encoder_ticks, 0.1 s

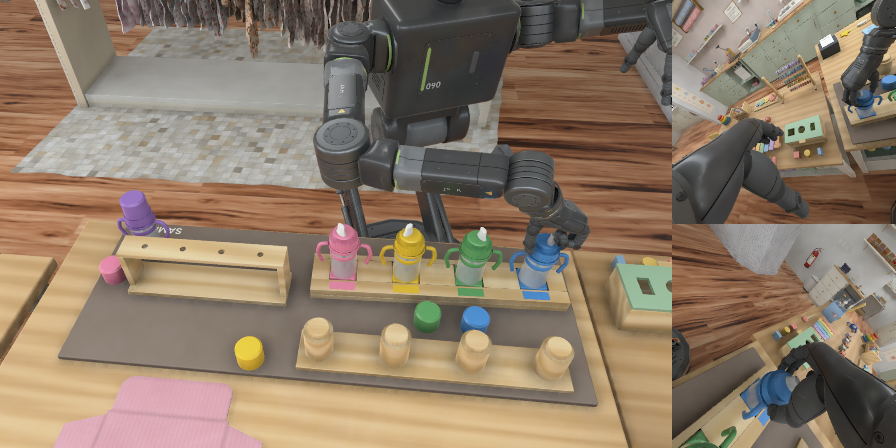R joints 91 23 -81 79 106 -67 -39, 520 4 140, 0 -1 -100, -1 100 -1, 48, tips 15 14 125, 24 77 126, 7 78 126, -10 40 65, -21 40 59. L joints 117 63 -63 126 92 -105 62, 374 245 352, 0 0 -100, -100 0 0, 96, tips 15 12 123, 21 -106 124, 4 -106 125, -13 -107 122, -28 -104 102. Torso joints 229. Base. Camera 1028 -556 855, -67 20 -71, 30 95 -1
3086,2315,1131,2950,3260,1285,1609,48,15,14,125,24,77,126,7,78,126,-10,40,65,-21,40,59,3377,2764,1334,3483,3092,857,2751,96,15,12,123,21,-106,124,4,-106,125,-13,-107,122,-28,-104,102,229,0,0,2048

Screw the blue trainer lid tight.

3120,2366,1071,3085,3088,1406,1998,31,19,51,114,22,59,122,5,59,120,-10,40,63,-21,40,57,3375,2765,1333,3483,3091,858,2749,96,15,12,123,21,-106,124,4,-106,125,-13,-107,122,-28,-104,102,229,0,0,2048
